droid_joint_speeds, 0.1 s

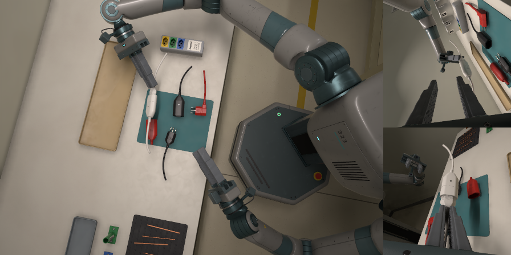R joints 18 69 -7 75 133 -103 145, 479 -502 116, 1 91 -41, 58 -34 -74, 8. L joints 29 11 -46 117 -104 41 -139, 458 -210 170, 4 -100 4, 29 -3 -96, 40. Torso joints 632. Camera 503 -178 1074, -7 -13 -99, -87 50 0

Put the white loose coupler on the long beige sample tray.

[0.07, 0.03, 0.05, -0.07, -0.41, 0.23, -0.45, 1.00, 0.00, 0.00, 0.00, 0.00, 0.00, 0.00, 0.00, 0.69, 0.000]
